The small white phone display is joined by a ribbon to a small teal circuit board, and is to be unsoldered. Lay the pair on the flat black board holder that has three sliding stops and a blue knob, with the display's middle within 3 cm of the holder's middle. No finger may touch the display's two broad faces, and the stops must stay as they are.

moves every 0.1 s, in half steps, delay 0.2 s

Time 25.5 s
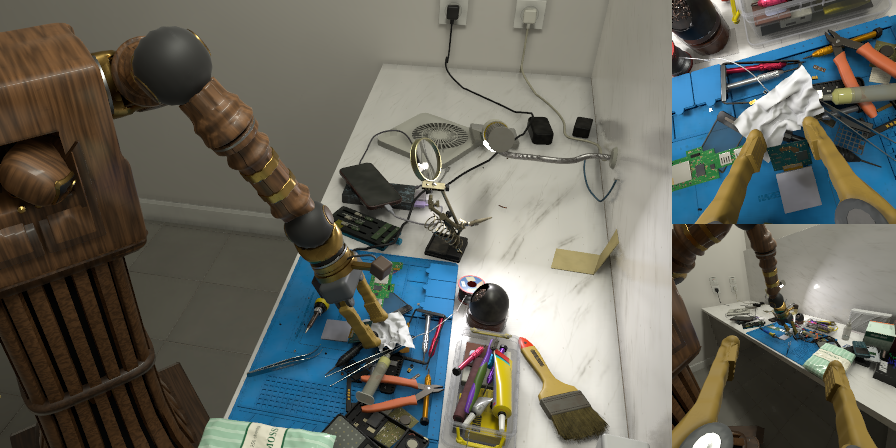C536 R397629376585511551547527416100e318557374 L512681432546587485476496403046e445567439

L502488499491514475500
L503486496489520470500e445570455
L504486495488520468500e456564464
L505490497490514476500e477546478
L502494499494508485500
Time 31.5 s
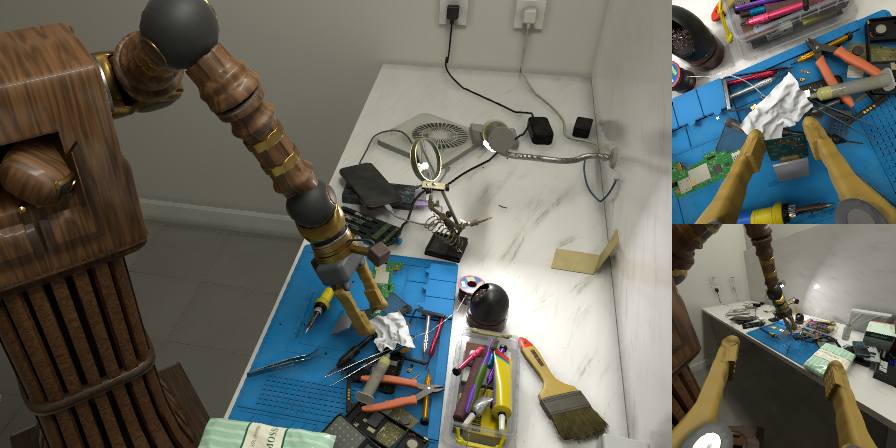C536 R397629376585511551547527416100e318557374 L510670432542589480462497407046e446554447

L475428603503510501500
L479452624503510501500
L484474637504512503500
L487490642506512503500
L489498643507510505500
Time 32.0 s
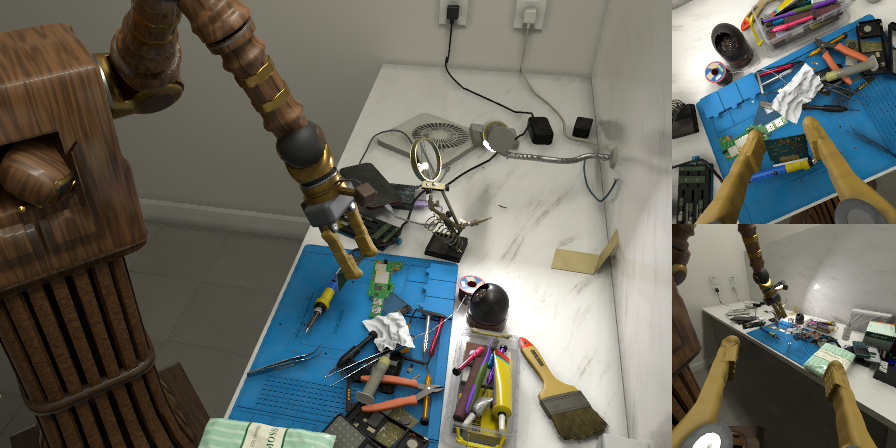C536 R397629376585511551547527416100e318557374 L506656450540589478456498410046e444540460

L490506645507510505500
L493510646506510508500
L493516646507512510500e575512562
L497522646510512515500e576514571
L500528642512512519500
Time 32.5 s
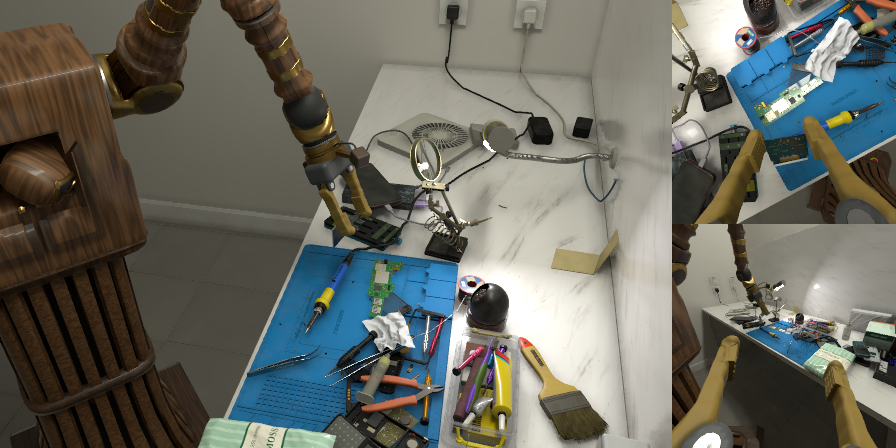C536 R397629376585511551547527416100e318557374 L504656478535591479449500414046e455539472

L507534630516510521500
L513538615515508519500
L515538589513508516500
L514532565511506512500
L510520540
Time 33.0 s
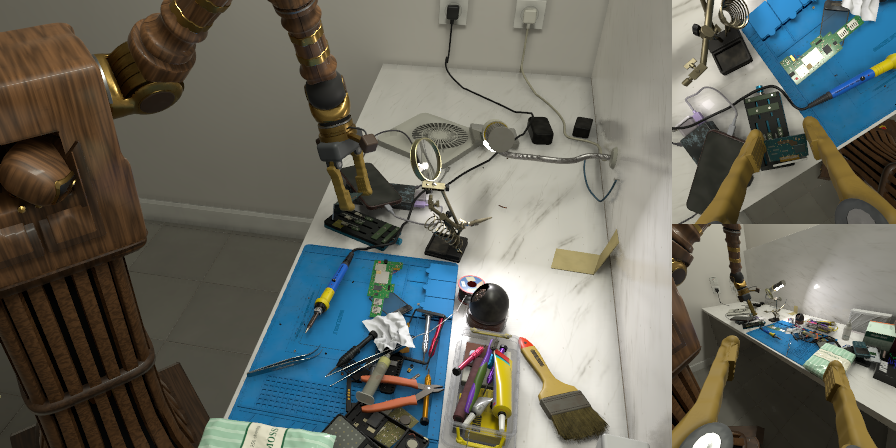C536 R397629376585511551547527416100e318557374 L506663502522596484443500418046e469543487

L505510522
hold
hold
hold
hold
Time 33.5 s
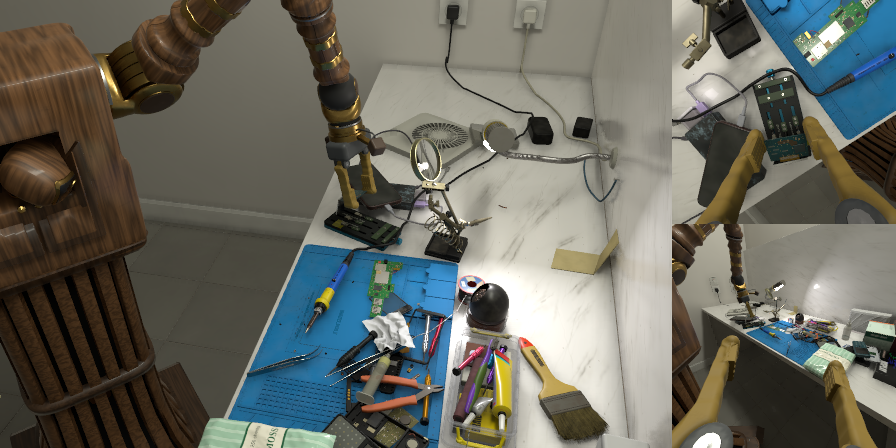C536 R397629376585511551547527416100e318557374 L508665506518597487442500419046e472546488

hold
hold
hold
hold
L509508500
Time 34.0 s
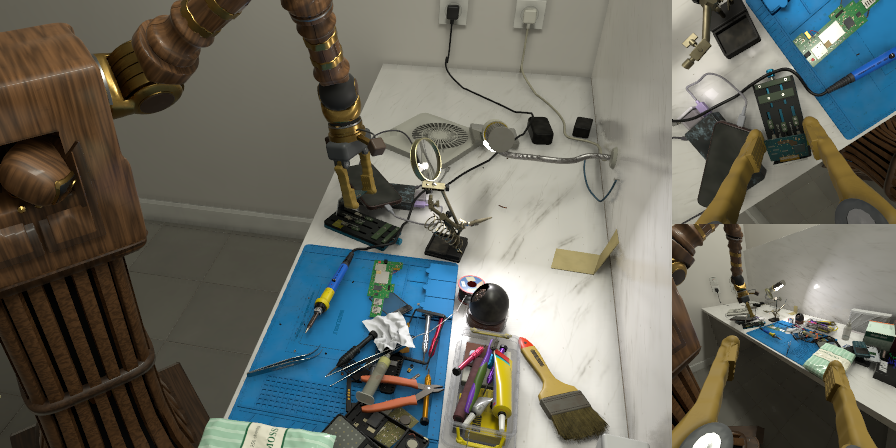C536 R397629376585511551547527416100e318557374 L507666506518597487442500419046e472546488

L520518494497502499500
L533522485495502496500
L542522476492502489500e523528492
L547522469485500481500
L546524467482500474500
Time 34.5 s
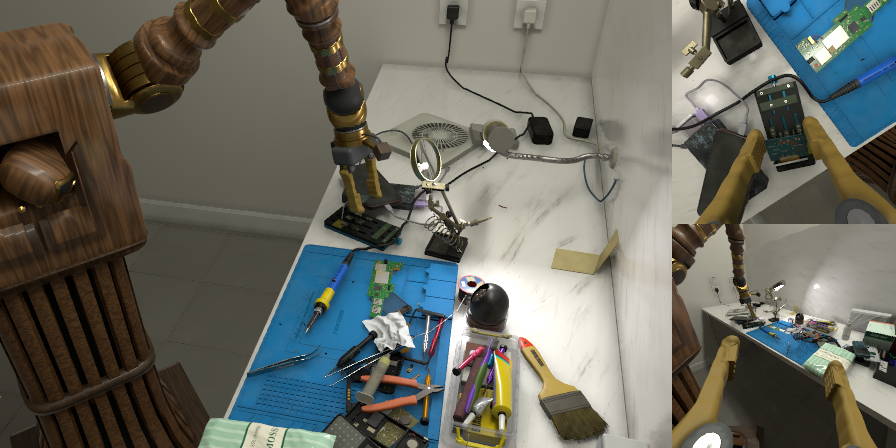C536 R397629376585511551547527416100e318557374 L512668504520597485441500419046e475549489

L540530472483500477500
L530534480
L520534487
L510532493
L505524497
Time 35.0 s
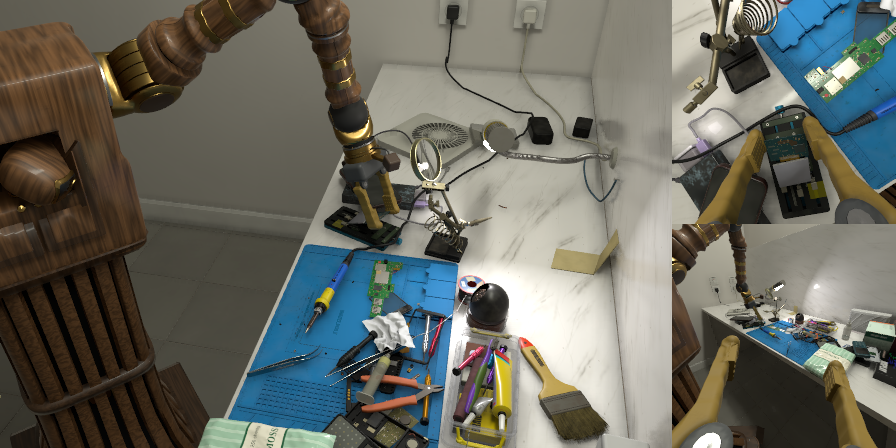C536 R397629376585511551547527416100e318557374 L520675498532592477441500419046e480554492

L502518499
hold
hold
hold
hold
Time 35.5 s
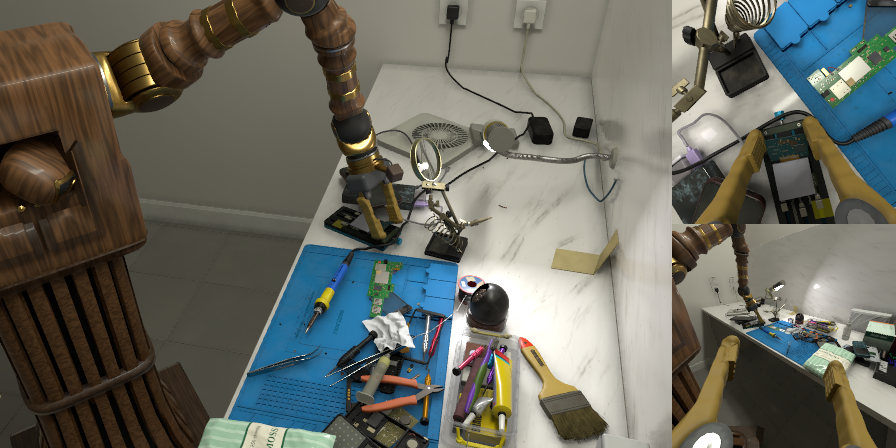C536 R397629376585511551547527416100e318557374 L521678498532592477441500420046e482557492

L497500504500500500511
hold
hold
hold
L497498504500500500503
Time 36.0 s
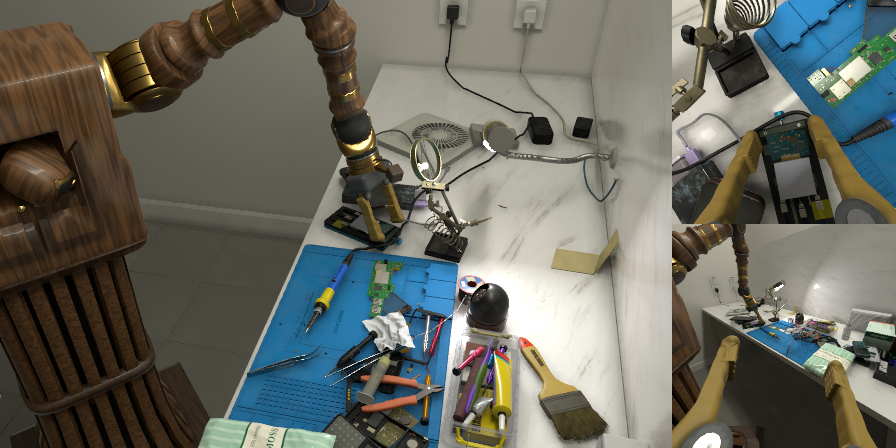C536 R397629376585511551547527416100e318557374 L521678498532592477441500419057e482558492

L496488505
L490478507497500499506
L482460514
L473444521497500499509
L461430529499500498500
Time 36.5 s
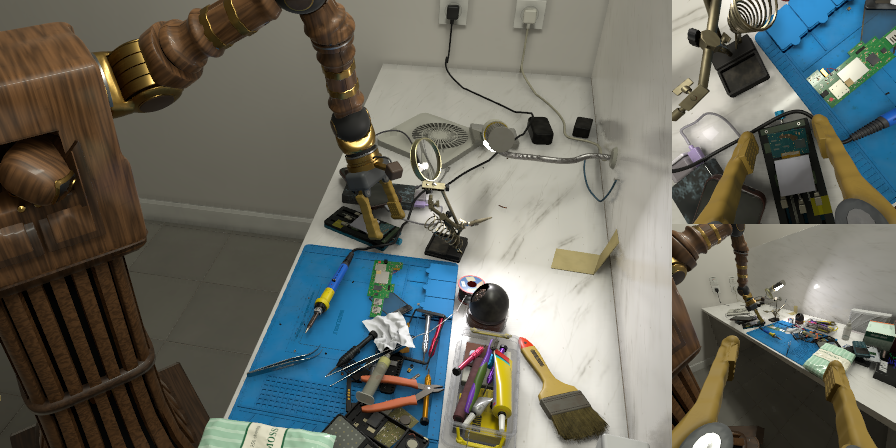C536 R397629376585511551547527416100e318557374 L520675499532592476441500419066e481555493

L451422537498500496500
L450428538
L453440536
L468462526
L481480515
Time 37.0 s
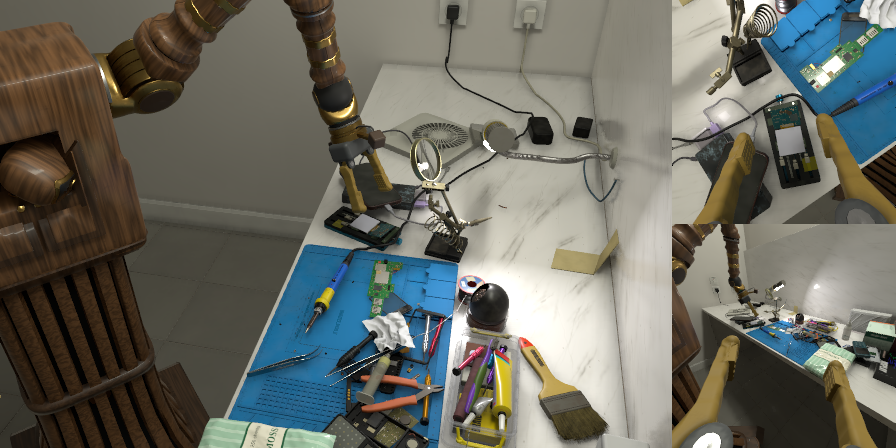C536 R397629376585511551547527416100e318557374 L512662504534591475441500419075e472544495

hold
hold
hold
hold
hold
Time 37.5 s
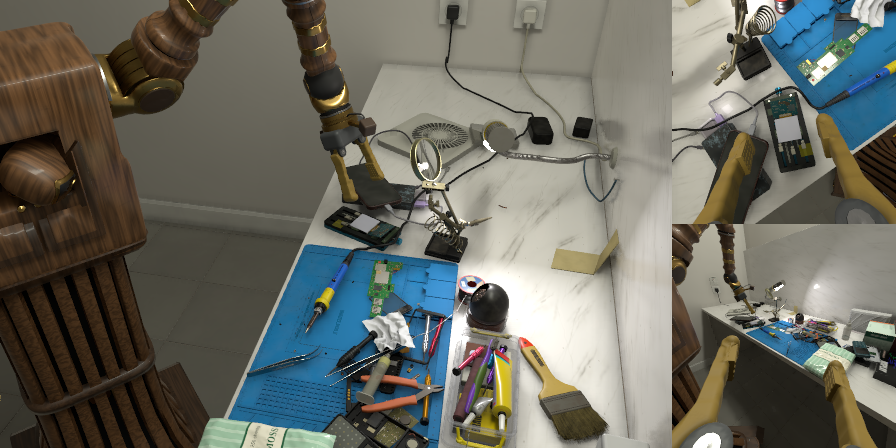C536 R397629376585511551547527416100e318557374 L509659506534591475441500419075e470541496

hold
hold
hold
hold
hold
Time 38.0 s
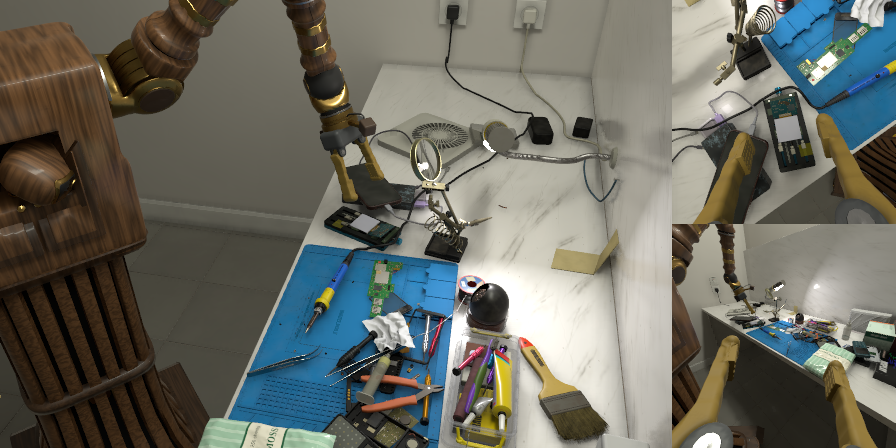C536 R397629376585511551547527416100e318557374 L509659506534591475441500419075e470541496

hold
hold
hold
hold
hold
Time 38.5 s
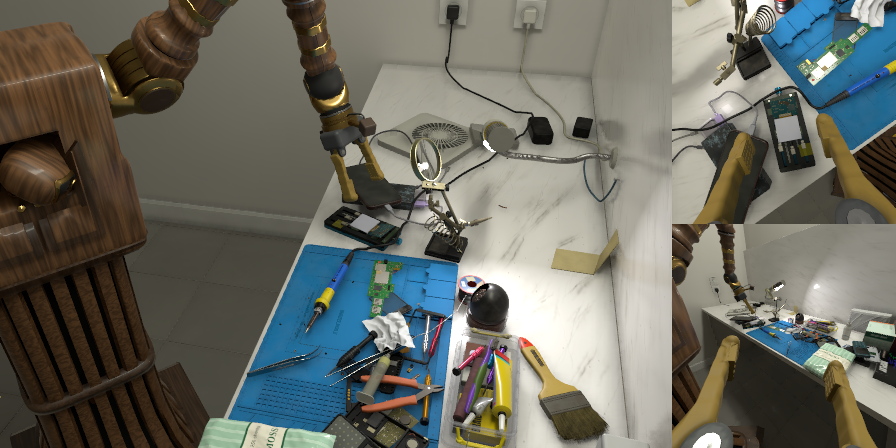C536 R397629376585511551547527416100e318557374 L509659506534591475441500419075e470541496

hold
hold
hold
hold
hold
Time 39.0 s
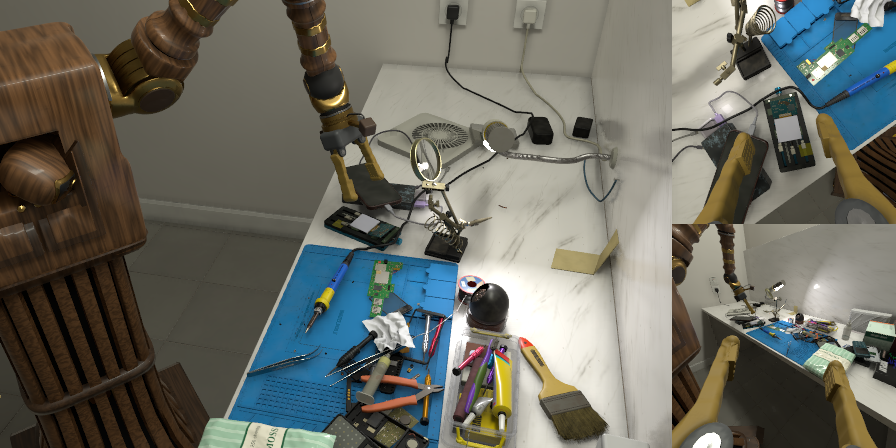C536 R397629376585511551547527416100e318557374 L509659506534591475441500419075e470541496

done
